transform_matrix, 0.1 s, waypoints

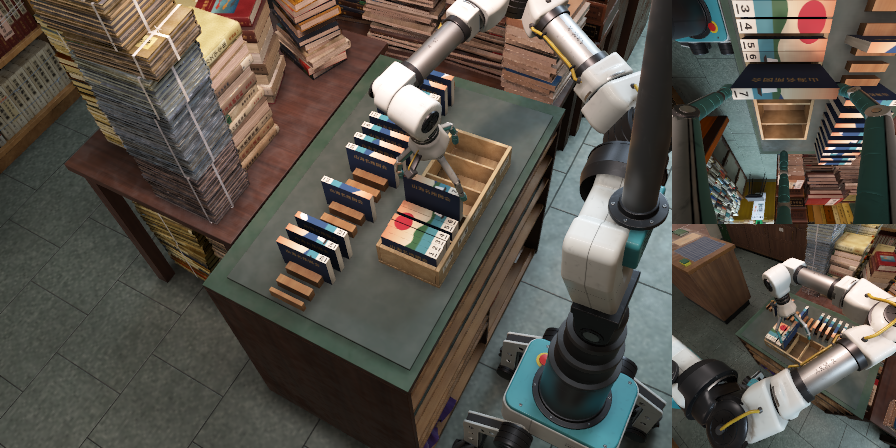R 431 -134 211, 0 -32 -95, 86 -48 17, 154, tips 0 -87 200, 77 45 200, -65 37 203. Base. Camera -18 717 1397, 40 -42 -81, -84 -52 -15
matrix: 0.503 0.864 0.003 0.431 0.818 -0.475 -0.324 -0.134 -0.279 0.166 -0.946 0.211; gripper: 0.154; thumb: 0.000 -0.087 0.200; index: 0.077 0.045 0.200; middle: -0.065 0.037 0.203
base: 0.000 0.000 0.000

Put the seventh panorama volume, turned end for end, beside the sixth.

matrix: 0.506 0.862 -0.003 0.430 0.821 -0.483 -0.305 -0.131 -0.264 0.152 -0.952 0.184; gripper: 0.139; thumb: -0.001 -0.078 0.201; index: 0.068 0.033 0.203
base: 0.000 -0.001 0.000
